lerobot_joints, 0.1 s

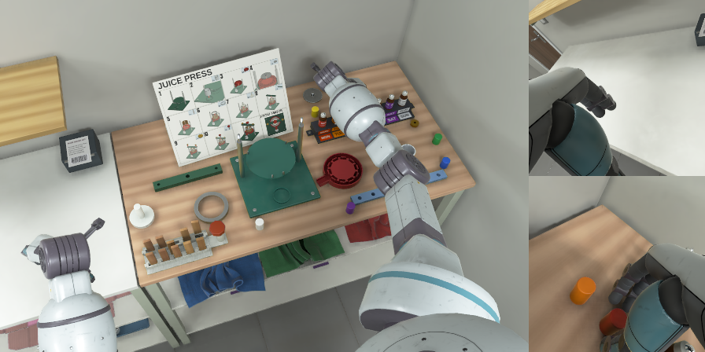R joints 27 58 8 44 11 -86 90, 383 -1033 32, 1 -1 -100, -63 -78 0, 45, tips 21 25 153, 34 91 155, 9 91 154. L joints 69 13 -48 86 27 -94 45, 808 -33 291, 0 0 -100, -100 0 0, 119, tips 21 14 152, 30 -130 154, 6 -130 154. Torso joints 569. Base. Camera 157 163 1406, 23 -48 -84, -91 -41 -1
{"right_j1.pos": 26.8, "right_j2.pos": 57.9, "right_j3.pos": 7.7, "right_j4.pos": 44.5, "right_j5.pos": 10.8, "right_j6.pos": -86.2, "right_j7.pos": 90.1, "right_grip.pos": 38, "right_thumb_x.pos": 21.3, "right_thumb_y.pos": 25.4, "right_thumb_z.pos": 153.2, "right_index_x.pos": 33.5, "right_index_y.pos": 90.6, "right_index_z.pos": 154.6, "right_middle_x.pos": 8.7, "right_middle_y.pos": 90.7, "right_middle_z.pos": 154.5, "left_j1.pos": 68.9, "left_j2.pos": 12.7, "left_j3.pos": -48.2, "left_j4.pos": 85.5, "left_j5.pos": 26.8, "left_j6.pos": -93.8, "left_j7.pos": 45.2, "left_grip.pos": 100, "left_thumb_x.pos": 21.4, "left_thumb_y.pos": 13.5, "left_thumb_z.pos": 151.9, "left_index_x.pos": 29.9, "left_index_y.pos": -129.7, "left_index_z.pos": 153.6, "left_middle_x.pos": 5.8, "left_middle_y.pos": -130.2, "left_middle_z.pos": 154.5, "t1.pos": 568.6, "forward.pos": 0.0, "left.pos": 0.0, "turn_left.pos": 0.0}

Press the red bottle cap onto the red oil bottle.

{"right_j1.pos": 26.7, "right_j2.pos": 57.9, "right_j3.pos": 7.7, "right_j4.pos": 44.5, "right_j5.pos": 10.8, "right_j6.pos": -86.3, "right_j7.pos": 90.1, "right_grip.pos": 27, "right_thumb_x.pos": 21.3, "right_thumb_y.pos": 33.4, "right_thumb_z.pos": 153.2, "right_index_x.pos": 33.5, "right_index_y.pos": 82.6, "right_index_z.pos": 154.6, "right_middle_x.pos": 8.7, "right_middle_y.pos": 82.7, "right_middle_z.pos": 154.5, "left_j1.pos": 68.9, "left_j2.pos": 12.7, "left_j3.pos": -48.2, "left_j4.pos": 85.5, "left_j5.pos": 26.8, "left_j6.pos": -93.8, "left_j7.pos": 45.2, "left_grip.pos": 100, "left_thumb_x.pos": 21.3, "left_thumb_y.pos": 13.5, "left_thumb_z.pos": 151.9, "left_index_x.pos": 30.0, "left_index_y.pos": -129.5, "left_index_z.pos": 153.6, "left_middle_x.pos": 5.8, "left_middle_y.pos": -130.1, "left_middle_z.pos": 154.5, "t1.pos": 568.5, "forward.pos": 0.0, "left.pos": 0.1, "turn_left.pos": 0.0}
